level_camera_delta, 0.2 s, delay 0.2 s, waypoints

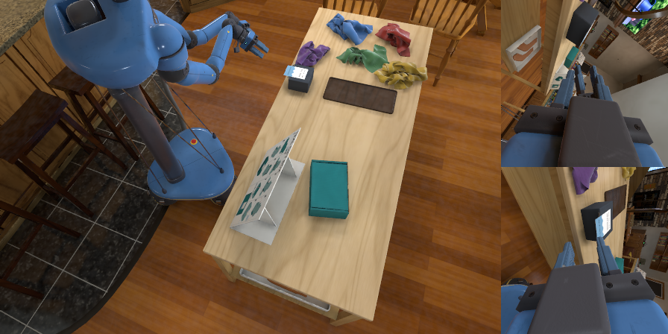R -10 1167 1361, 77 57 -27, 54 -82 -19, 42. L -64 1180 1482, 64 10 -76, 34 -93 16, 36. Base. Camera 1296, -6 87 49, 100 7 0

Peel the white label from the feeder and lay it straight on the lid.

R567507449500499500500 L500500499500499500501 B500500500
